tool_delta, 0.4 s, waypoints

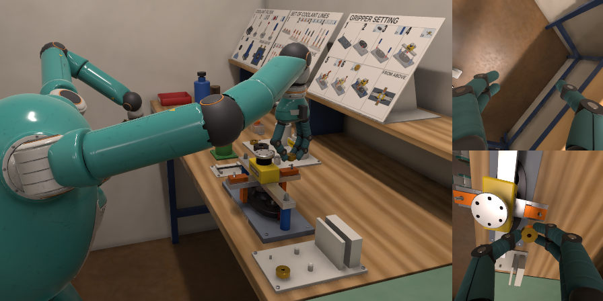R 154 364 941, 0 100 1, 85 0 53, 17, tips 0 -17 145, 12 17 147, -12 18 146. L -324 561 1502, 8 94 34, 53 -33 78, 94, tips 0 56 146, 12 -54 147, -12 -55 147. Base. Camera 1417, 0 35 94, 100 1 0

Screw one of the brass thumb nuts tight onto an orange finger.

R521526513499499486486t500523488i500480491m500481492 L500500500500500500501t500500500i500500500m500499500 B500500500
